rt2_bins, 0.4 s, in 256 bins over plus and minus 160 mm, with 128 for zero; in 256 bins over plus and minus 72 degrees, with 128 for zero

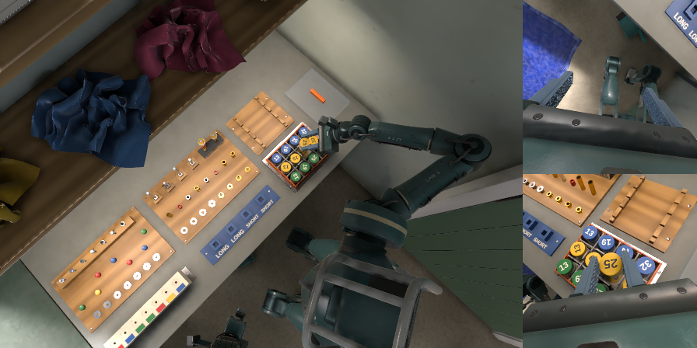R 295 -437 110, 66 25 -71, 37 -93 1, 35. L 288 198 230, 0 -1 -100, 0 -100 1, 110. Base. Camera 292 -33 1239, 9 -21 -97, -93 -38 0

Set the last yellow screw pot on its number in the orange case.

0 123 130 128 129 128 129 188 128 128 128 128 128 128 0 128 128 128
